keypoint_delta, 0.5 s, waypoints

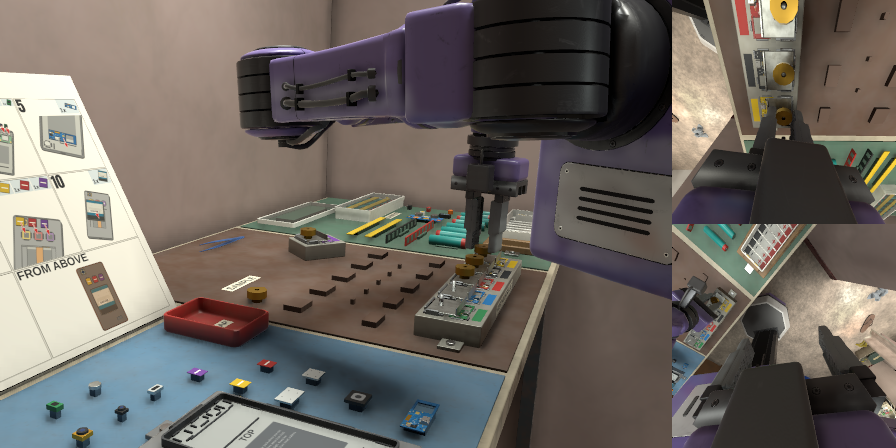R 438 -56 925, 0 100 0, 86 0 51, 94. L 220 200 843, 0 100 0, -82 0 57, 23. Base. Camera 252, 1 21 98, 100 -3 0

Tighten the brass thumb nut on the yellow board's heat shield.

R499500500 L499500501491500507510500492 B500500500
